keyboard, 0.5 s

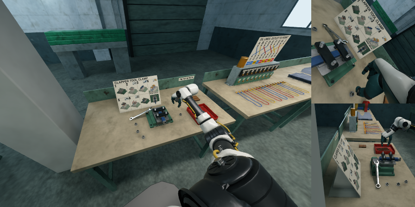R 165 553 641, 11 99 9, -61 0 79, 25, tips 15 19 125, 15 75 126, 7 43 75, -10 40 66, -21 39 59. Base. Camera 1568, 0 65 76, 100 0 0

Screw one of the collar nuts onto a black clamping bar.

> d50 f82 w31 i3 q8 l4 x9 thumb 0 1 0 middle 0 0 -1 ring -1 0 0
